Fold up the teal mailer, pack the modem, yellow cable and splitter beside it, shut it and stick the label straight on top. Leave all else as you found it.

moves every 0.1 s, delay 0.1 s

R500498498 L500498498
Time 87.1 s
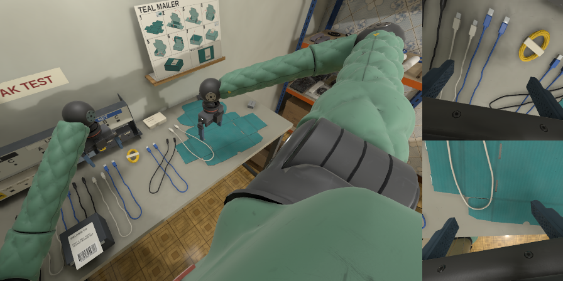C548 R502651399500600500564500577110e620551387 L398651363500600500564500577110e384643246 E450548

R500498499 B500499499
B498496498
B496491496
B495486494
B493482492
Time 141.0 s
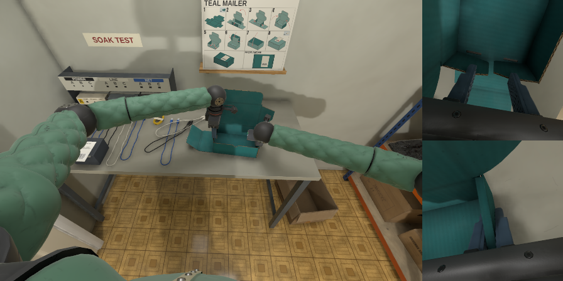C548 R560678414509581558599500485009e654607308 L506666413500600500483500401049e392600359 E510548

hold
hold
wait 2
R500503500
R500509500
R500513500503500498500
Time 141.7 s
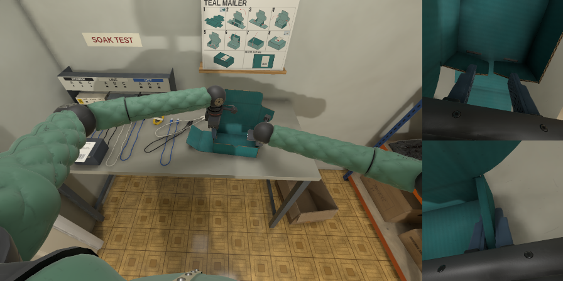C548 R560678414509580559599500485009e654607308 L506666412500600500483500401049e392600358 E510548

R500518500503500497510
R500519500502501497505
hold
hold
hold
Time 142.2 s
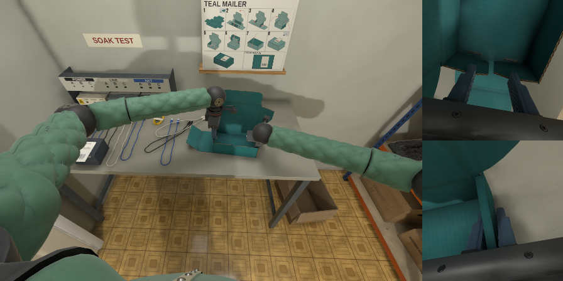C548 R560679415510581558599498486014e653608309 L506666414500600500483501401049e392600360 E510548

R500517501
R500519501
R500519502
hold
hold
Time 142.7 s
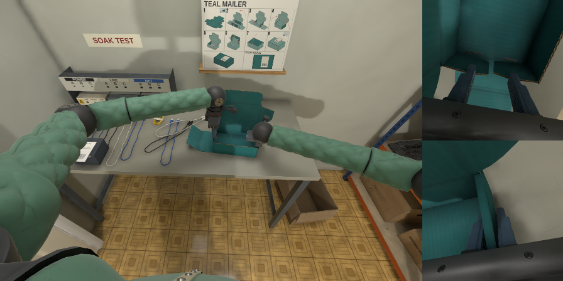C548 R560680415509582556599498486014e653608310 L506666414500600500483501401049e392600360 E510548

R500510503507500499494 L499496495
R500504504507500500500e499505498 L496485494
R501503504507501500500 L481480497499500495500
L465481501498500490480
R500503501506501499497 L455487503498499488500
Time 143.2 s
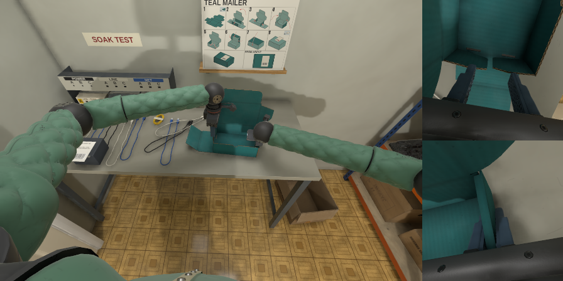C548 R559679414508582557599500486010e653607308 L503662411503600499483500401050e387598357 E510548

L453490505498499488500
R501504501 L455495505498500489500e462495476
L455497507498500489500
L456501507498500489500
L458506506498499488500
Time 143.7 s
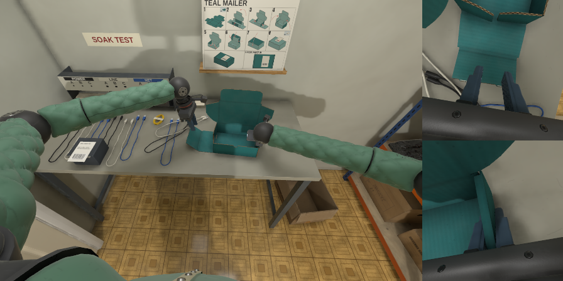C548 R560679415508581558599500486009e654607308 L479658414524597496484500401030e363595342 E510548

L466517504498499488500
L476528503498499489500
L494534501498500489500
L508535498498500489500e508522496
L517531496498499489500
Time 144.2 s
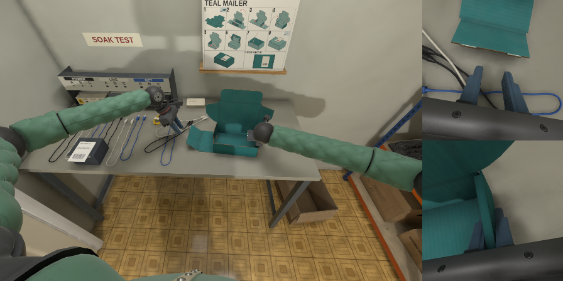C548 R560679415508581558599500486009e655607308 L464669417545589493484500401030e353600330 E510548

L518524497499499489500
L514517497
L511510497500500498500
L523504495
L536500493
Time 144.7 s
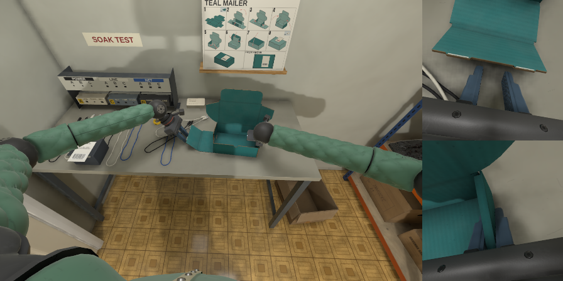C548 R560679415508581558599500486009e654607308 L471681415557582491485500401030e356608328 E510548

L531497494
L520494496
L512483498501499503500e508494511
L514472497501500506500e509487516
L520466496501500507500
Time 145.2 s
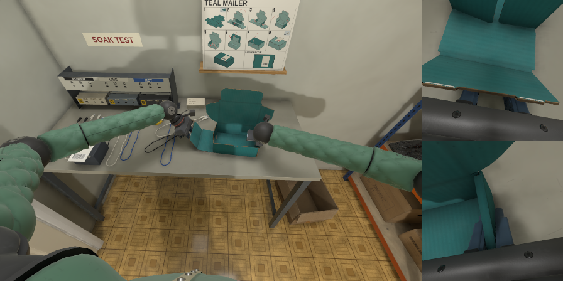C548 R560679414508581558599500486009e654607308 L484679413556583492486500401030e362610333 E510548

L528467494501500507500
L536472493501501509500
L540480492502501511500
L540489493502500512500
L530496494502500511500
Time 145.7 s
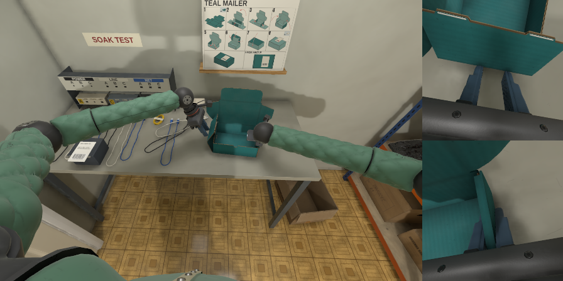C548 R560679415508581558599500486009e654607308 L499664411542591494485500401030e371604344 E510548

L499499499500500502500e506498505
L470501503499500493500e477499485
R499504501505500499500 L459507505498500490500
L468511504498501491500
L475513503499500492500
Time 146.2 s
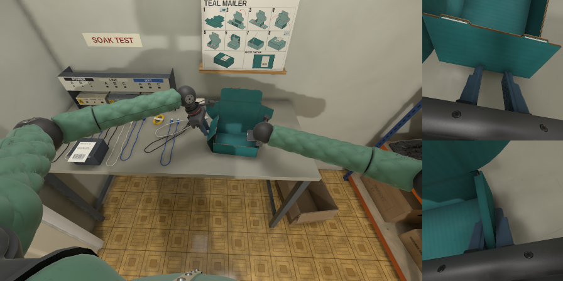C548 R560679415508581558599500486009e654607308 L496664412542591494486500401030e369603343 E510548

L478512503499499493500
L482508503498497496500
L488504502497494497500
L492501502496489497500
L492501502495484496500
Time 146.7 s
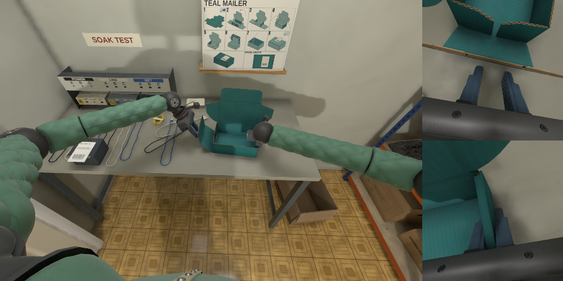C548 R560679415508581558599500486009e654607308 L485669414551585493490498401030e362605335 E510548

L492501502494482496500
L492500503494482495500
L492500503494483495500e494502494
L492500503493483496500
L493499503493483496500
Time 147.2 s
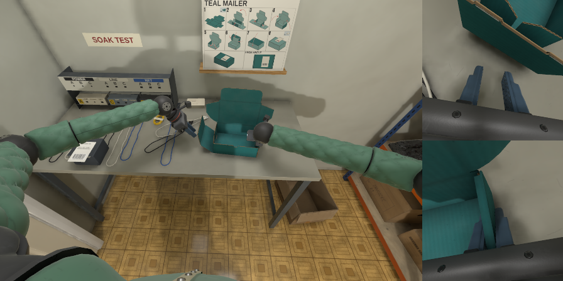C548 R560679415508581558599500486009e654607308 L480670415559581502520487403030e356606329 E510548

L492499503494482495500
L492499503494482495500
L493498504494482495540
L493497504494483496540
L493498504494483496540
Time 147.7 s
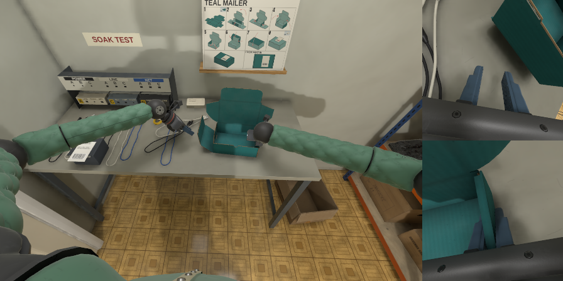C548 R560679415508581558599500486009e654607308 L476670418564576513549472417033e351606324 E510548

L494497505494482495521
L495496505494482495500
L496495506494483496500
L497495507493483496500e502500502
L498495507493482495500
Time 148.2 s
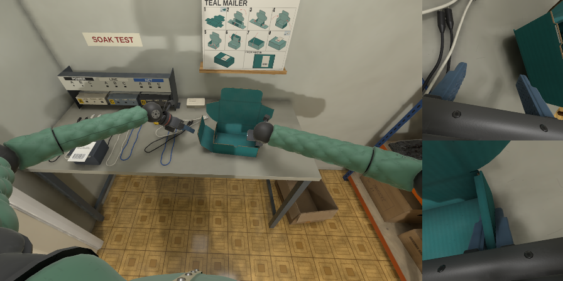C548 R560679415508581558599500486009e654607308 L473669421564573525569459441076e348606320 E510548

L499494507494482495500
L501494507494482496500
L502494508494483496500
L502495507494482495500
L502495506494484496500
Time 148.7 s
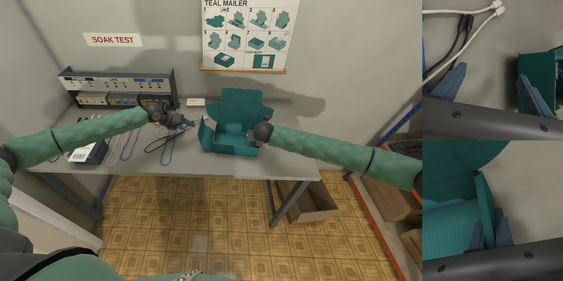C548 R560679415508581558599500486009e654607308 L472667426560571537580447472076e348607320 E510548

L502495503496489498500
L501497501499496499500
hold
hold
hold
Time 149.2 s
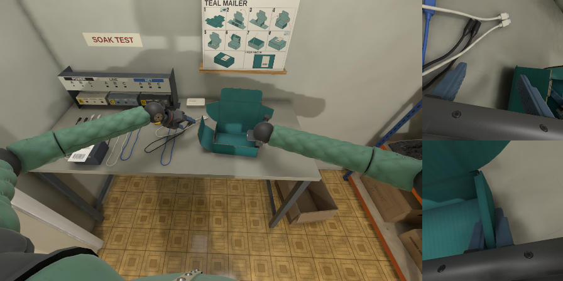C548 R560679415508581558599500486009e654607308 L472666428557571542581442488076e349609319 E510548

hold
L502498498
L503498498
hold
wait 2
L517492496
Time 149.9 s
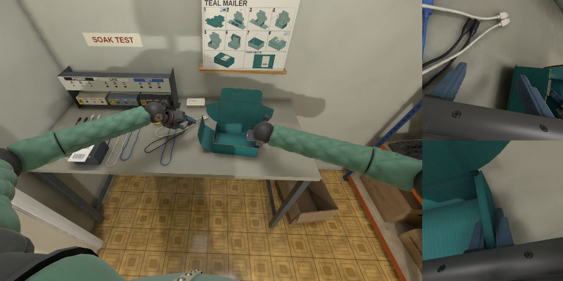C548 R560679415508581558599500486009e654607308 L473666427557571542581442488076e349609319 E510548

L533486493500499501500
L540484492e523510518
L536486494
L538490493
L542495492500500501500
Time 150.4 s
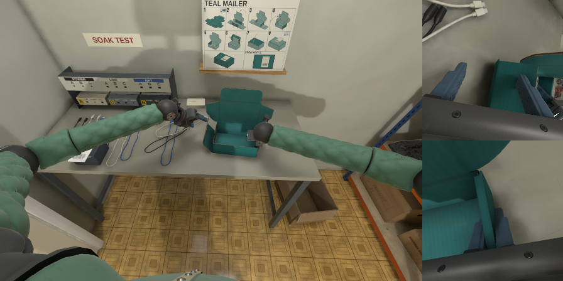C548 R560679415508581558599500486009e654607308 L489660425556571543581443489076e356612325 E510548

L542500492
L541505493501500501477
L534511493501500502500e530515514
L527516494501500505473
L515519497502500510500
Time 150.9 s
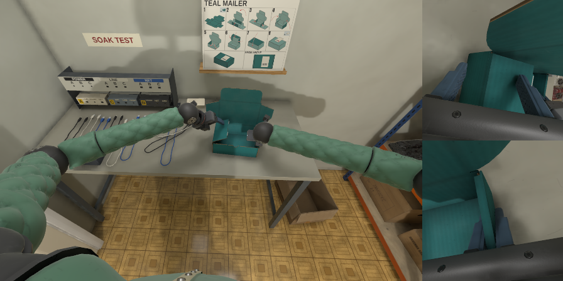C548 R560679415508581558599500486009e654607308 L509663422554572543583445489064e370621332 E510548

L506521498504500515486
L501523498505499517500
L501525498506499517490
L498522500506499517485
L498517500507499517490
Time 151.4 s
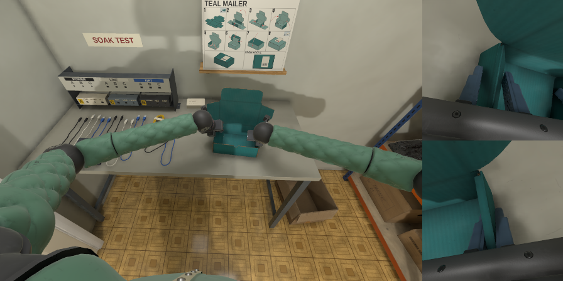C548 R560679415509581558599500486009e654607309 L510673422530580552595473487027e380624338 E510548

L496513501507499518490e520499513
L496510502506500517490
L497505502503500510491
L498502501500500504492
L498501501499500501493
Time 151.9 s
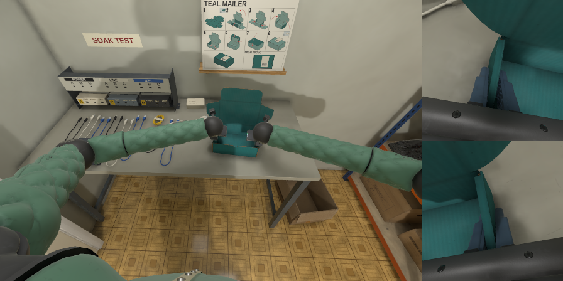C548 R560679415509581558599500486009e653607309 L508676423508579560599500487012e387624343 E510548

L499500500499500500494
L499500500500500500495
L499500500500500500495
hold
L500500500
